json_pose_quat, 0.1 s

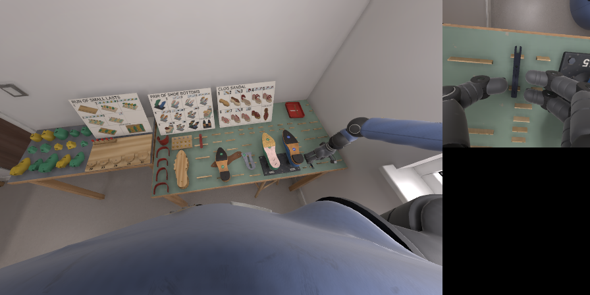R 517 -616 50, 3 0 -100, -16 99 0, 24, tips 0 -24 159, 15 22 160, -15 22 160. Base. Camera 120 -11 943, 49 0 -87, -1 -100 -1
{"arm": {"position": [0.517, -0.616, 0.050], "rotation": [0.014, -0.078, 0.997, -0.001], "gripper": 0.024, "thumb": [0.000, -0.024, 0.159], "index": [0.015, 0.022, 0.160], "middle": [-0.015, 0.022, 0.160]}, "base": [0.000, 0.000, 0.000]}

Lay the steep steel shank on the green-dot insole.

{"arm": {"position": [0.517, -0.616, 0.046], "rotation": [0.011, -0.079, 0.997, 0.000], "thumb": [0.000, -0.023, 0.159], "middle": [-0.015, 0.023, 0.161]}}
